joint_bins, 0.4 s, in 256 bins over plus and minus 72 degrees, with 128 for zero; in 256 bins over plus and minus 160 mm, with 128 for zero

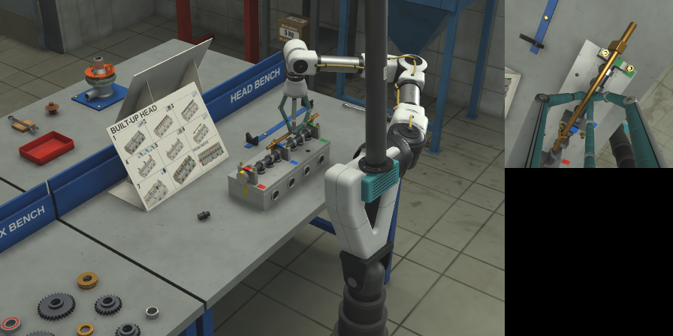R joints 109 63 -94 111 99 -96 -137, 557 -339 144, 0 0 -100, -100 -9 0, 6, tips 0 -13 198, 5 6 197, -5 6 197. Torso joints 281. Base. Camera -824 1310 1388, 58 -60 -54, -73 -69 -2

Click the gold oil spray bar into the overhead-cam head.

132 122 128 119 133 123 125 0 128 128 128 128 128 128 128 128 128 129 128 128 128
